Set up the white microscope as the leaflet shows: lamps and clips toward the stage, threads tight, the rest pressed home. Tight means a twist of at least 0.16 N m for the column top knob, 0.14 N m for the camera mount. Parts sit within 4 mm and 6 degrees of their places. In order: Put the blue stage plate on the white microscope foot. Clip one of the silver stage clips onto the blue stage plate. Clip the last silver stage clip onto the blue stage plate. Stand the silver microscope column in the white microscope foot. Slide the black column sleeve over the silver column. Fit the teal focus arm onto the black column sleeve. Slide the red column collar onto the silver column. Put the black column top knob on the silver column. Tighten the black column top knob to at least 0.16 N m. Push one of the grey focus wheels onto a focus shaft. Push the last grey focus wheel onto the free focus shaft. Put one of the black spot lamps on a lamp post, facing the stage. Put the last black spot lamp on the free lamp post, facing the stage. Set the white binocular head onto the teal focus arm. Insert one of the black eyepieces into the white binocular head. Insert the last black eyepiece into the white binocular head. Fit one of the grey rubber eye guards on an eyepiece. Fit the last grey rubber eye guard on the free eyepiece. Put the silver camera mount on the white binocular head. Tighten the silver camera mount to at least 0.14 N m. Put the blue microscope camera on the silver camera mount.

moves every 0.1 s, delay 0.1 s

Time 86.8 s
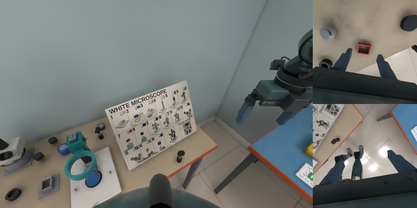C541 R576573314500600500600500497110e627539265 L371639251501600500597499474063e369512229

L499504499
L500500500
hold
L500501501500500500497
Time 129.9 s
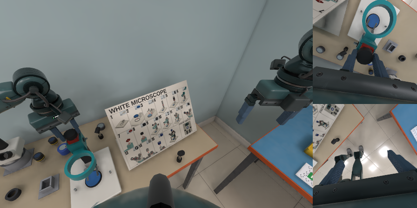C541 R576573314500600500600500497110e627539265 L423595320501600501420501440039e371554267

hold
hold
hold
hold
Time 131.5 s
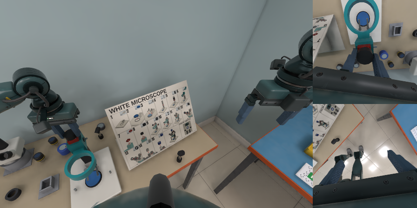C541 R576573314500600500600500497110e627539265 L423595320501600501401501484039e371554267

hold
hold
hold
L500500500500501500514
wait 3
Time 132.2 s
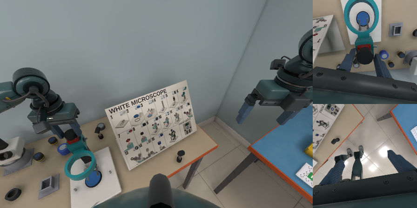C541 R576573314500600500600500497110e627539265 L423595320501600501401501484052e371554267

L500499500
L500492500
L500485500
L500481500
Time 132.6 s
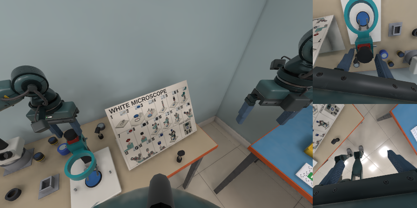C541 R576573314500600500600500497110e627539265 L423593320501600501401501485053e371554267

L500482500
L500489500
hold
hold
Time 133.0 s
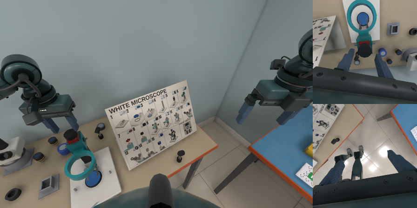C541 R576573314500600500600500497110e627539265 L423587320501600501401501485053e371552268

hold
Le499494500
Le498489499
Le497485498
Le498484499
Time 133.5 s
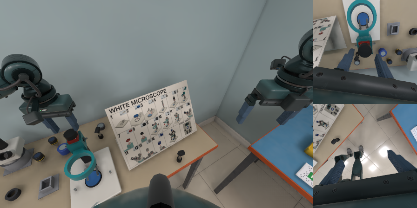C541 R576573314500600500600500497110e627539265 L423587320501600501401501485053e371550268

Le498484499
Le497486497
Le498487498
Le499486500
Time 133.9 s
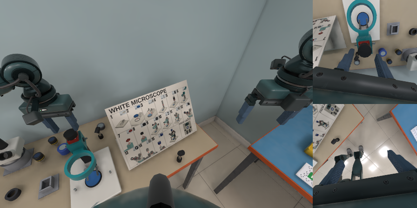C541 R576572314500600500600500497110e627539265 L423587320500600501401501485053e369544267

hold
Re501500500 Le499489499
hold
hold
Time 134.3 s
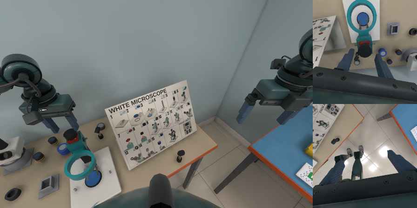C541 R576573314500600500600500497110e627540265 L423587320500600501401501485053e369539267

hold
hold
L496499506501495497500
L491500512503488495505
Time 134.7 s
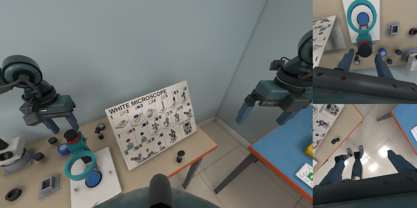C541 R576573314500600500600500497110e627540265 L423588320501600501401501485053e369538267

L486500519505481492500
L483501523505476489500
L482504525505473487500
L482509526504471485500
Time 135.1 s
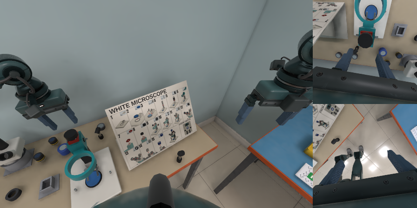C541 R576573314500600500600500497110e627540265 L418588327511599508409513461058e367539262

L486517523501471483500
L489524520498472481500
L493529517496474479503
L495532515495475478500
